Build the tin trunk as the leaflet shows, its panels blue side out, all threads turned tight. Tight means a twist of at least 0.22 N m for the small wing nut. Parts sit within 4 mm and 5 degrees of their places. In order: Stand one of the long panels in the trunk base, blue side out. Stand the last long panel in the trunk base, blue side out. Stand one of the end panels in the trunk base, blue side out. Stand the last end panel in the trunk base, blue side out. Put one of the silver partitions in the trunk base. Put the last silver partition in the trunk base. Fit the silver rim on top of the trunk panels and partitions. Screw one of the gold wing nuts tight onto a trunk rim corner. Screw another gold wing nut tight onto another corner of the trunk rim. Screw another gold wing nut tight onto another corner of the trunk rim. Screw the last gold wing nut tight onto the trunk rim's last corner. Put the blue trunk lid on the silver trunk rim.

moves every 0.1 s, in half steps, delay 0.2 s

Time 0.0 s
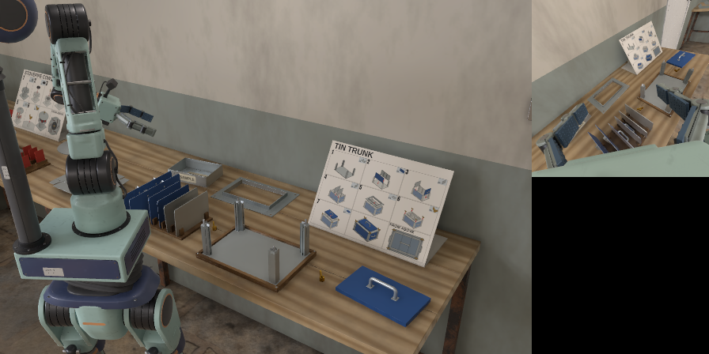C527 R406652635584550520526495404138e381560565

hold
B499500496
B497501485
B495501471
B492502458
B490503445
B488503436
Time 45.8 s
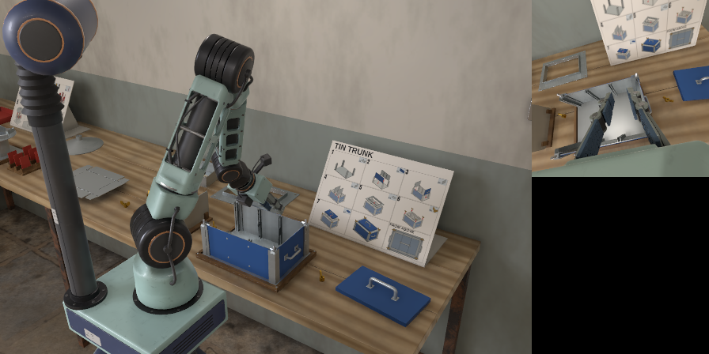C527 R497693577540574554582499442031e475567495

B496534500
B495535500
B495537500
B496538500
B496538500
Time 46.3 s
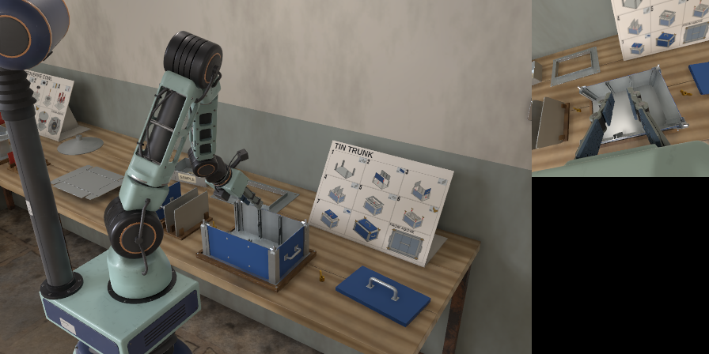C527 R480693586540574554582499442031e458567504

B495538500
B495538500
B496538501
B496538501
B495537500
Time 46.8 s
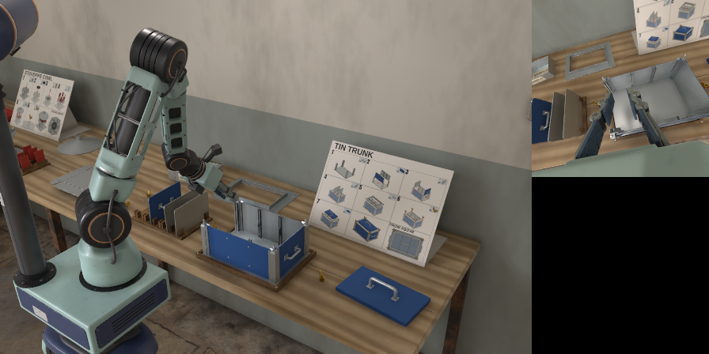C527 R462693596540574554582499442031e439567514

B495536500
B496534500
B497531500
B497530500
B496528500
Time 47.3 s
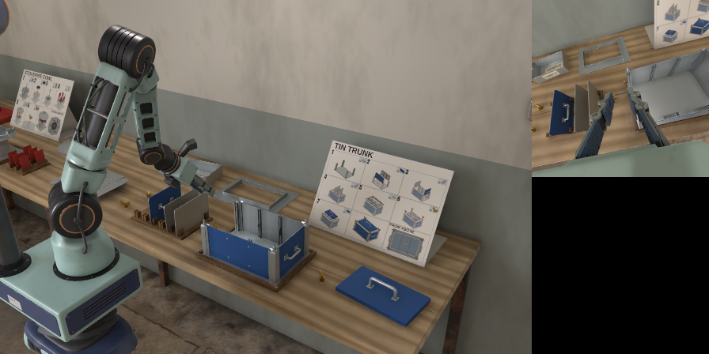C527 R444693606540574554582499442031e422567523

B497526500
B497523500
B498520500
B498517500
B498514500
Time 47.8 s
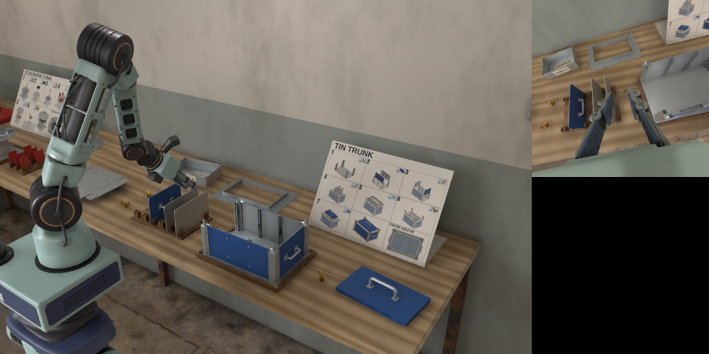C527 R431693613540574554582499442031e410567530

B499510500
B499507500
B499504500
hold
hold
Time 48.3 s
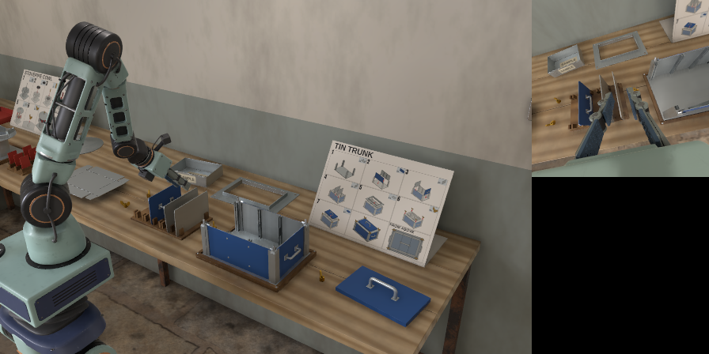C527 R426693615540574554582499442031e405567532

hold
hold
hold
R497502506499516504500
R494502515497534508500
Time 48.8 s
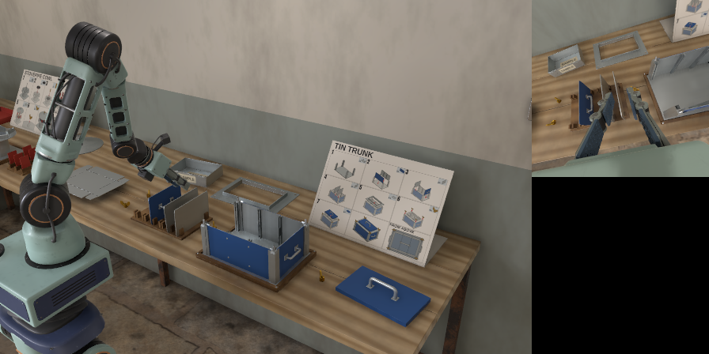C527 R426693615540574554582499442031e405567532

R491504521495548511500
R489504522494560513500e496520557
R487506522494564513500e510530559
R487508520494564515500e515536563
R487508520494562515500e516540560
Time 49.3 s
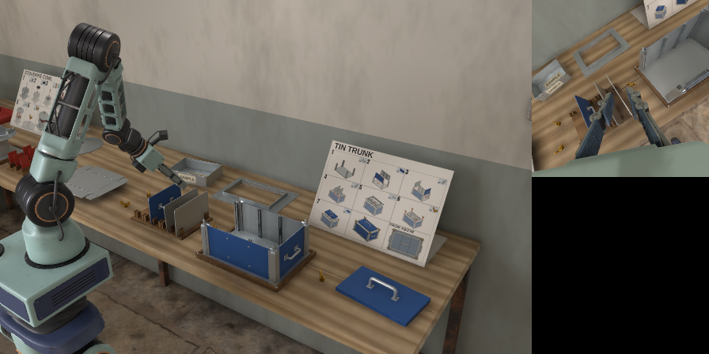C527 R423694621551581529546503411031e403571546

R487506520494564515500
R485506520496564515500
R485506522500566514500
R485508524504570516500
R485508526510574517500
